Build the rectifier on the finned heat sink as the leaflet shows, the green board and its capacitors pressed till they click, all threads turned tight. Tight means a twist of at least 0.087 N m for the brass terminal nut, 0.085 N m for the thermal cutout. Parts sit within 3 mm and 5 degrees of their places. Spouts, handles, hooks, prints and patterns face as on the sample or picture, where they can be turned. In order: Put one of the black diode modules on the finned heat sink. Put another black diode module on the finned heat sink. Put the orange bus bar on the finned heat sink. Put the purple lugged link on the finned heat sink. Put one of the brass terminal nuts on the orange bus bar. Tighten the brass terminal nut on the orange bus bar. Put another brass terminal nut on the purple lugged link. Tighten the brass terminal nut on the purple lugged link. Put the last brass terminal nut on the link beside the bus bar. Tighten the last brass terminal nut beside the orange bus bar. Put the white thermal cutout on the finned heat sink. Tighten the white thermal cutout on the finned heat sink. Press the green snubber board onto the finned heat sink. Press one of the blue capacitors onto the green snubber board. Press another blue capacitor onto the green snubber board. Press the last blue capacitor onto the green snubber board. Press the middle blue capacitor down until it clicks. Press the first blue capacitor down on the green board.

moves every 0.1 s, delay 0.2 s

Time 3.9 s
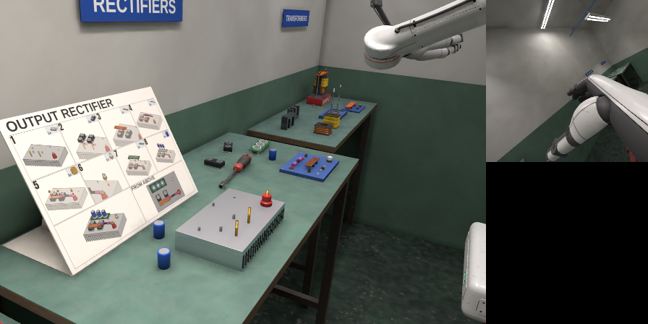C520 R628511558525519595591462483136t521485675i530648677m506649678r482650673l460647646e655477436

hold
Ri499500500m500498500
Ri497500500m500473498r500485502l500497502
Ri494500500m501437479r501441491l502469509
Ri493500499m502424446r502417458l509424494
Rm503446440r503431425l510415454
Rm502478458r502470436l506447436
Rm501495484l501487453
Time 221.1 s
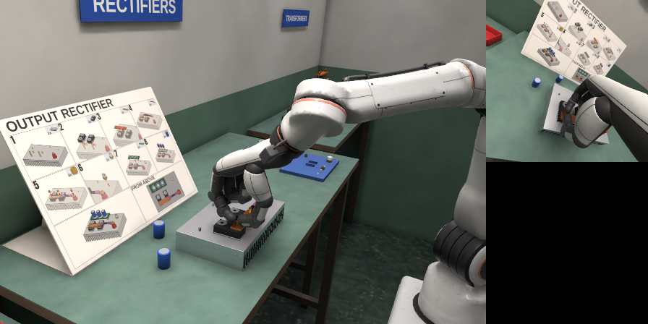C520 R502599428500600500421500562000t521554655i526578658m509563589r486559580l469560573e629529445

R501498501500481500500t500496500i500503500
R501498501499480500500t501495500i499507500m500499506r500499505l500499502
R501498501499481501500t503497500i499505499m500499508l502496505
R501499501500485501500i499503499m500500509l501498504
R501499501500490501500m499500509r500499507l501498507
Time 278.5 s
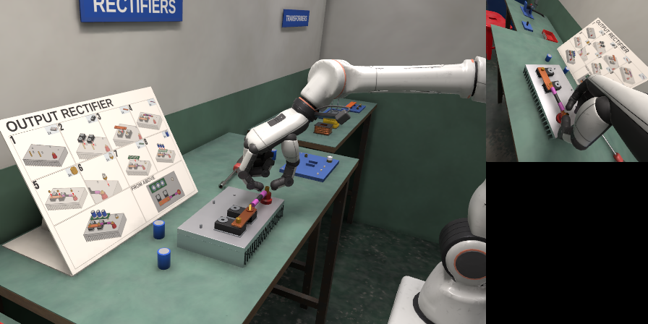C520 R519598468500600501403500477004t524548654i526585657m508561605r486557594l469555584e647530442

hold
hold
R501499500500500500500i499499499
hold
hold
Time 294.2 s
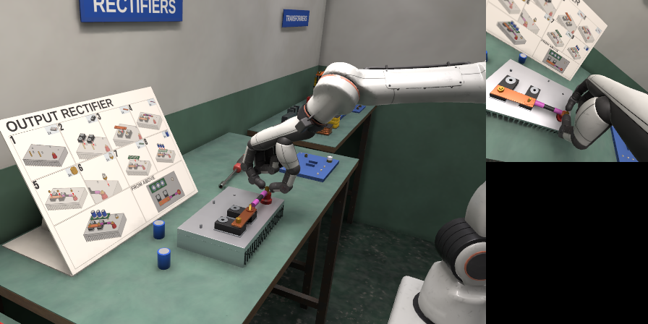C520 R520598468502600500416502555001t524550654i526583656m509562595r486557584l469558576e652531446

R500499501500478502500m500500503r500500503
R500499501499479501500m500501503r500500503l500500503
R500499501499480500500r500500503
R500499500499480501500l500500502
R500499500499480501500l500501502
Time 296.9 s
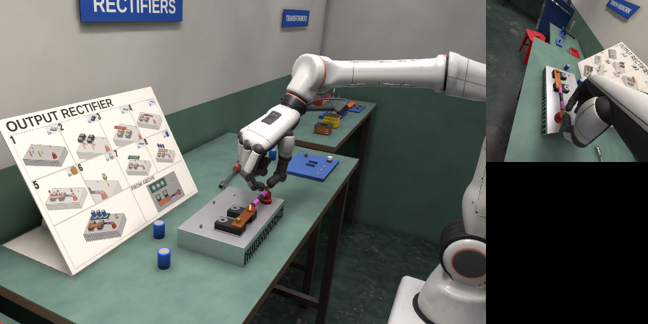C520 R518597468500600500417500445000t523553655i525583658m509562605r486557594l470555584e636529446

R503502499501525500500
R503501500501524500500t500501500i500499500
R502502500501523500500t500503499i501498498m499500499r500501499l501500499
R502502500501522501500t500504499i501497498m499500496r500501496l501501497
R502501501501521501500i501496498m500500495r500500496l501501496
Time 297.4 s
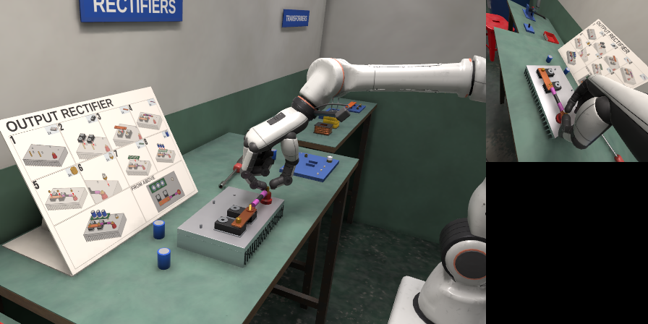C520 R519597468501600499402501482000t524551654i526578657m509562605r486557594l470555584e647530442

R502500501501520501500t501503499m501500495r500500496l500500496
R502501501501520500500i500495497m501500496r500500496l500500497
R502501501501521500500t501504498i500494497m500500496r500500496l500501497
R502500501500521500500m500500496r500501496l501501497
R502501500500522500500t500505498i501493497m500500496r500501496l501501497
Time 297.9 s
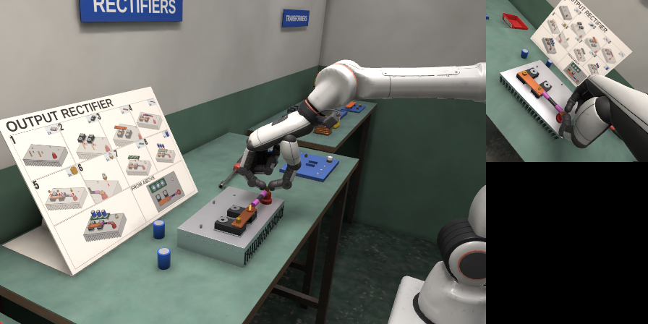C520 R519598468500600499402501521000t525553654i526579657m509562599r486557588l470556579e653531443

R502501500501524500500t500505497m500500496r499501496l500501497
R502500500501527500500m500501496l500501497
R502500500501529500500m500501497r499501497l500501498
R502501500500531501500m500501497r500502498l500501498
R502501500500530500500t500504498i501494497m500501499r500501499l500501499
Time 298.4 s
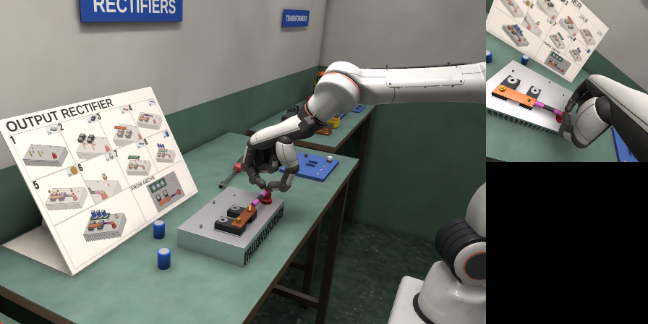C520 R519598468501600499420501560000t525553654i526579657m509563592r486558582l469558574e652531446

R502501500501524500500t500501499i500498499m500500501r500500501l500500501
R502501500501517500500t500499500i500501500r500499501
R501500500500504500500t500498500i500502500
R500500500500490499500i500502500l501499500
R501500501500479499500t500497500i499503500
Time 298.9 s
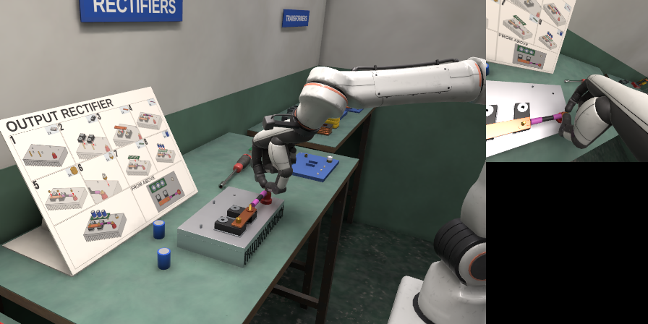C520 R520598468499600500456500590000t525553653i526579656m509563591r486559581l469559574e643529448

R501499501500472500500
R500498501500470501500
R500498501500470501500i500501500m500499502r500500501l500500501
R500499501500472501500t500500501m500499507r500498504l501498504
R501499501500474502500m500500509r500499508l501498507
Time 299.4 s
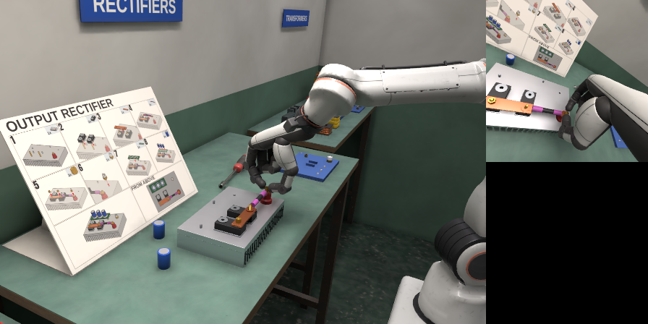C520 R520598468502600500426501567002t524550654i525583656m509563591r486558582l469558574e650530447

R500498501500477502500t500500501m500500504
R500498501499479501500m500500503r500499504l500500504
R500499501499480501500m500500503r500500503l500500502
R500499501499481501500r500500503l500500503
R500499500500480501500m499500503
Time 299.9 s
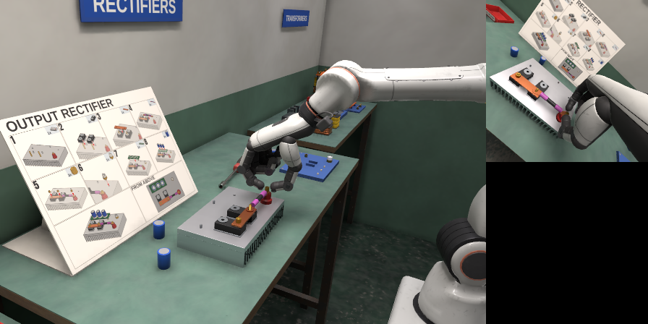C520 R519598468501600500404501526002t524550655i526584656m509562599r486557590l470556581e654531443

R500500500500480500500m499500503r500500502l501500502
R500500501499479500500m500500503
R500499501499478500500t500498500i500501500
R500500501499476500500m500500502
R500500500499476500500
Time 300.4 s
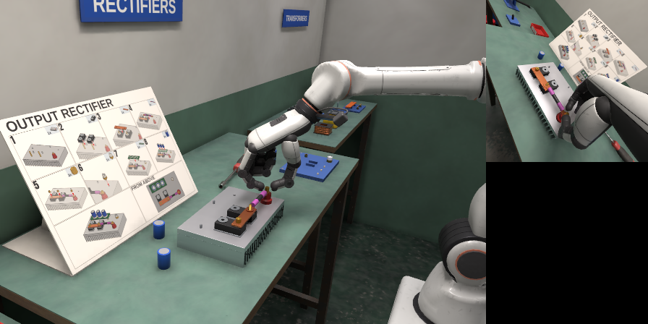C520 R519598468500600501401501489002t524550655i526584657m509562604r486557593l470556584e649530442

R500500500499477500500
R501500499500479499500
R501500499500483499500
R502501498499487499500
Ri500499500
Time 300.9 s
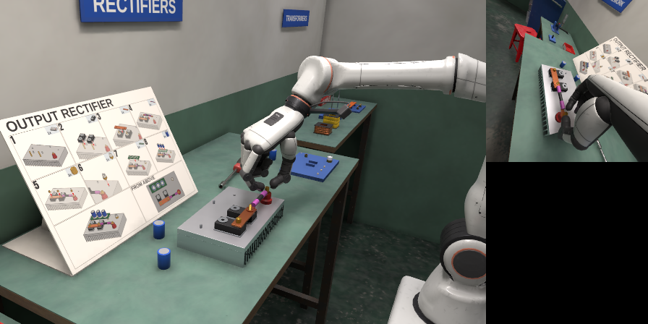C520 R519597468499600501414500448005t524548655i525586657m509562606r486557593l470556584e638529445

hold
hold
R503501497500498499500t500505500i501494500
R503500498
Ri501494499
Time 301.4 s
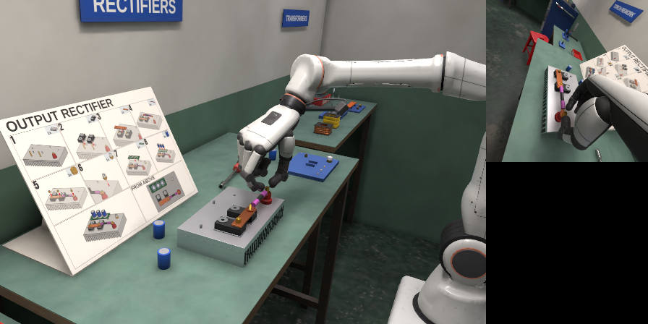C520 R518597469500600500421500439005t524548655i525586657m509562606r486557593l470556584e635529447

R504502498500502500500t500503500i501493499
R504502498500505500500t500503500i501493499
R504502498501509499500t500503500i501493499
R504502498501514499500t500498499i501492498
R504502498500519500500i501492498
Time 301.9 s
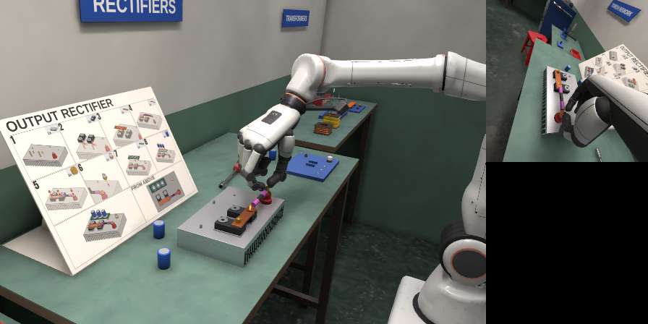C520 R518597468500600499418499442000t524553655i525583659m509562605r486557593l470556584e635529447

R503502499500522500500i501493499
R503502500501524500500t501503499i501498498m499500499
R503502500501524500500t501506499i502496497m499500496r500501497l500500497
R503501500501523501500t501506499m500500495r500500496l501500496
R502501500501522501500t501505498i501494497m500500495r500500496
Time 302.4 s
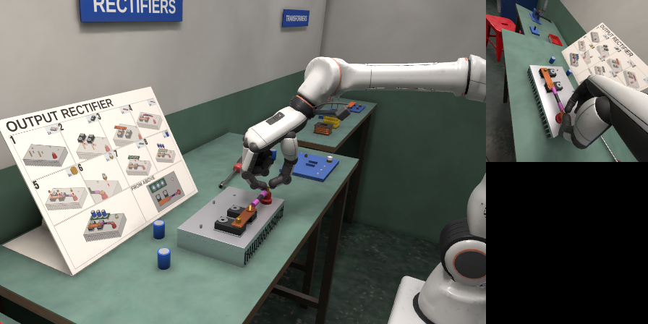C520 R519597468501600499403501477000t524553654i526579657m508562605r486557593l470556584e644530443

R502501500501521500500t501505498m501500495r500500496l501501496
R502501501501521500500t502506497i500493496m501500496r500500496
R502501501501520500500m501500496r500501496l500501497
R502501501501520501500t502507497m500500496r500501496l500501497
R502501501501521501500m500500496r499501496l500501497
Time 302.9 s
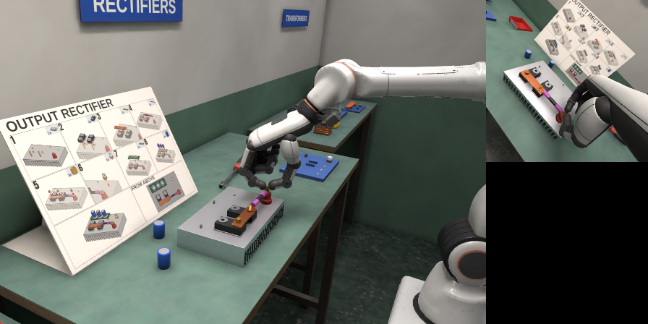C520 R519597468501600499401501516000t524554654i526579657m509562597r486557587l470557578e652531442

R502501500501521500500m500500496r499501496l500501497
R502501500501522500500
R501501501500525500500m500501497r500502498l500501498
R501501501500528500500
R501501500501529500500
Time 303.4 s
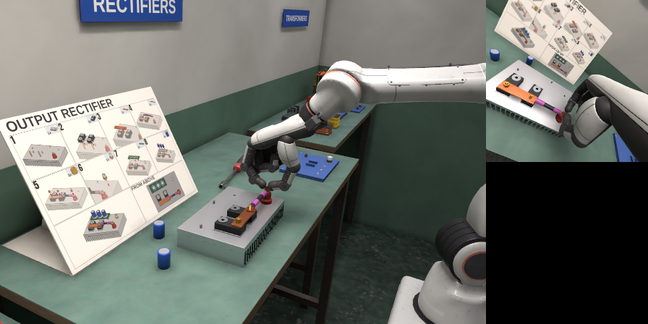C520 R519597468500600499415500553000t524554655i526579657m509562591r486558581l469558574e654531445

R501501500501527500500t501505497i501494498m500501500r500501499
R501501500501523500500t500502499i500498499m500500501r499500500
R501501500500516499500t500499500i500501500r500499500
R501501500500503499500t500499500i500502500m500499500
R500500501501490500500t500497500i500502500
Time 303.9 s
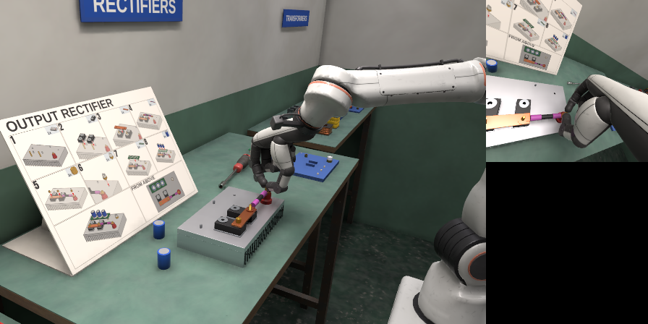C520 R520597468499600500449500586000t525554654i526579656m509563590r486559580l469559573e646530448

R500499501501480500500t500497500i500503500
R500499501500474500500t500497500
R501499501500471500500m500500502r500500502l500499502
R501498501500472501500m500499508r500500505l501498505
R500498501500474501500i499501500m500498510r500499505l500499504
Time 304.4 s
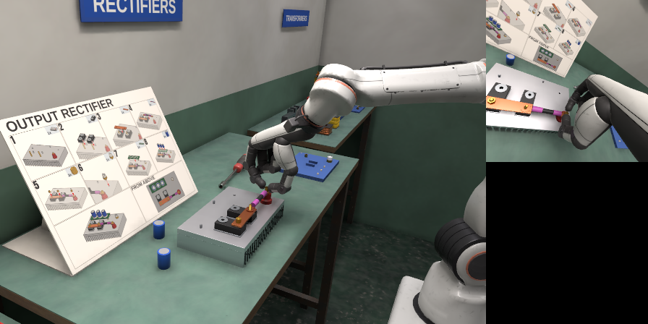C520 R520598468501600500426501567001t525550654i526583656m509562590r486559580l469559573e650530447

R500498501499476501500m500500509l501497505
R500499501499477501500m499501506r500499503l501497504
R500499501500478502500m499500503l501498504
R500499501500480502500m500500503r500500503
R500499501499480501500m500501503r500500503l501500502
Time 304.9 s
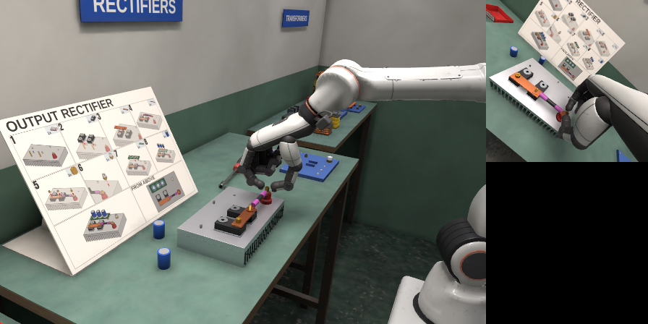C520 R520598468501600500404501527002t524549654i525584656m509561602r486557587l470555580e654531443

R500499501499480500500r500500503l501500502
R500500501500479500500r499500503l500500502
R500499500500478500500r499500503l500501502
R500500500499477500500t500498500i500501500m500500501
R499500501499476500500
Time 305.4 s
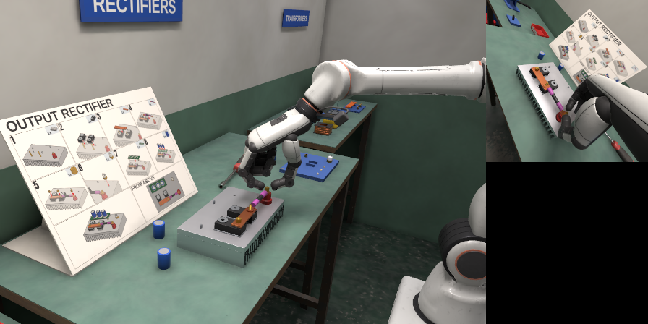C520 R519598468500600501401500488002t525549654i525584656m509562605r486557592l470555584e650530442

R500500501499475500500
R500500500499476499500
R501500499500477499500
R501500499500482499500
R502501498499487499500
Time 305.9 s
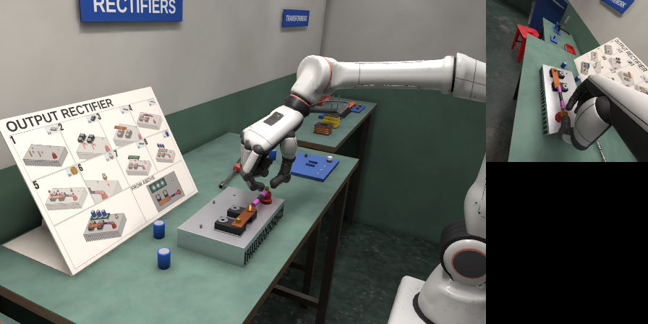C520 R519597468500600500416500446005t524548655i525586657m509562606r486557593l470555585e639529445

R503501497499493499500
hold
Ri500498499
hold
hold
